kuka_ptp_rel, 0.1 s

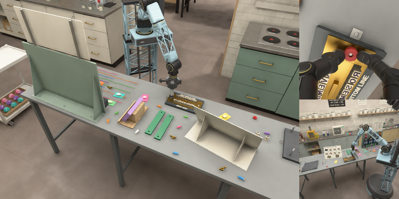R joints 14 49 21 108 -31 30 -127, 685 26 49, -2 1 -100, -90 43 2, 20, tips 0 -19 175, 30 126 156, 0 24 178, -30 126 156. Torso joints 634. Base. Camera 1905 -542 1192, -71 23 -66, 31 95 -1

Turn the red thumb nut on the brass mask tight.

PTP_REL {A1 -0.57, A2 -0.25, A3 -0.69, A4 -0.06, A5 1.38, A6 -0.02, A7 1.42}
GRIP(5.5)
SET_torso({t1 -1.2})
